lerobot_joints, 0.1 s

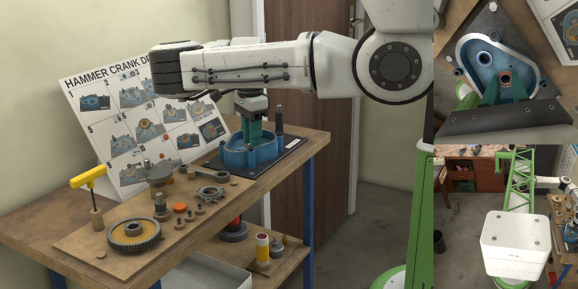R joints 70 85 97 87 -85 -83 46, 110 -459 904, 0 0 -100, -40 -92 0, 27. Torso joints 412. Base. Camera 983 283 1376, -65 -65 -38, -68 73 -7
{"j1.pos": 70.0, "j2.pos": 84.5, "j3.pos": 96.9, "j4.pos": 86.8, "j5.pos": -84.9, "j6.pos": -82.8, "j7.pos": 46.0, "grip.pos": 29, "t1.pos": 411.6, "forward.pos": 0.0, "left.pos": 0.0, "turn_left.pos": 0.0}

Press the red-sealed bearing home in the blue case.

{"j1.pos": 70.0, "j2.pos": 84.0, "j3.pos": 97.3, "j4.pos": 86.6, "j5.pos": -84.4, "j6.pos": -82.4, "j7.pos": 46.1, "grip.pos": 28, "t1.pos": 410.2, "forward.pos": 0.0, "left.pos": -0.1, "turn_left.pos": 0.0}
